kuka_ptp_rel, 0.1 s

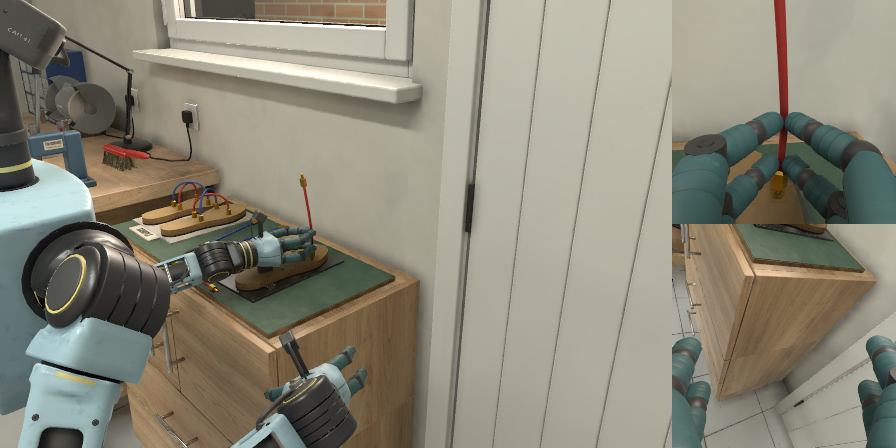R joints -40 18 34 141 -93 72 -173, 339 -235 70, 55 68 -48, 83 -41 38, 112, tips 19 -66 131, 19 66 131, -19 66 131, -19 -66 131. L joints 9 15 -20 99 -26 -17 135, 639 150 89, 98 -18 -1, -18 -98 3, 0, tips 19 8 132, 19 -8 132, -19 -11 134, -19 6 133. Torso joints 626. Base. Camera -99 -772 599, 62 69 -37, 74 -67 -1

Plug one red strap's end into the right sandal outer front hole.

L: PTP_REL {A1 -0.03, A2 -0.01, A3 -0.05, A4 0.16, A5 0.03, A6 -0.15, A7 -0.06}
